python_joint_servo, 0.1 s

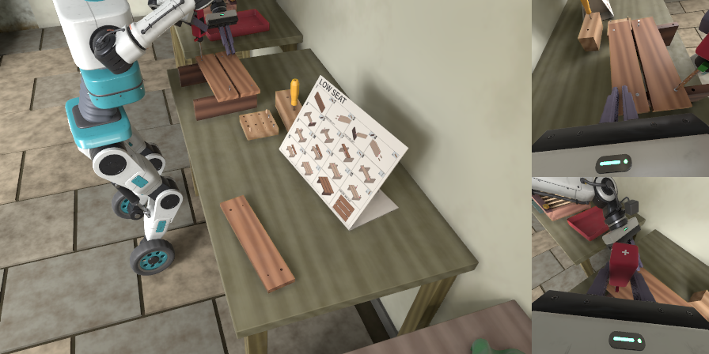R joints 120 9 -105 124 -123 65 99, 422 100 245, 65 38 -66, 52 -86 1, 42. L joints 91 37 -107 73 -38 57 -79, 541 80 118, -5 -71 -70, -100 8 -1, 9. Torso joints 333. Base. Camera -66 -1475 998, 32 64 -70, 90 -44 0
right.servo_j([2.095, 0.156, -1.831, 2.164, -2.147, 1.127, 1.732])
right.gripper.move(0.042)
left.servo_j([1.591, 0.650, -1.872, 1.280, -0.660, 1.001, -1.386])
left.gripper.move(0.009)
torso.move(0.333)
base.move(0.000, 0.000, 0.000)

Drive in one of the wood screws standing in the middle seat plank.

right.servo_j([2.060, 0.142, -1.865, 2.167, -2.231, 1.140, 1.797])
right.gripper.move(0.028)
left.servo_j([1.579, 0.638, -1.875, 1.263, -0.659, 1.005, -1.392])
left.gripper.move(0.010)
torso.move(0.331)
